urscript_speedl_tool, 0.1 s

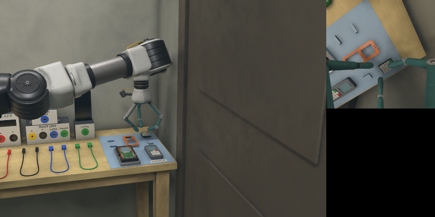R -80 587 1620, 2 100 5, 73 -5 69, 43, tips 0 -28 168, 24 14 168, -24 13 168. Base. Camera 1407, 0 28 96, 100 -1 0

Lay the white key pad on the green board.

speedl(in_tool([0.033, 0.068, 0.045, 0.00, 0.00, 0.00]), a=5)
rq_move(193)
set_thumb([0.000, 0.000, 0.000])
set_index([0.000, 0.000, 0.000])
set_middle([0.000, 0.000, 0.000])
set_base([0.000, 0.000, 0.00])
